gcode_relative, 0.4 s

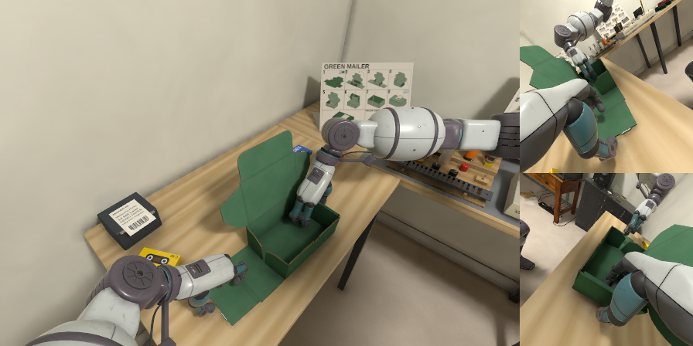R 622 -193 31, 0 -10 -99, 8 99 -10, 50, tips 21 23 153, 30 94 155, 5 93 155. L 640 144 27, -1 -18 -98, 10 98 -18, 38, tips 23 -17 147, 23 -96 143, 8 -54 92. Base. Camera 398 292 615, 51 -57 -64, -74 -67 0

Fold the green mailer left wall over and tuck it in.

T1 G91 G1 X0.2 Y3.6 Z-6.3 A0.0 B0.0 C0.0 S49.6
T2 G91 G1 X-0.2 Y-1.0 Z-9.8 A0.5 B0.0 C0.0 S29.9
T2 M100 (thumb) -0.4 -3.9 1.0
T2 M100 (index) 0.9 6.1 -3.1
T2 M100 (middle) 0.0 0.0 -1.8
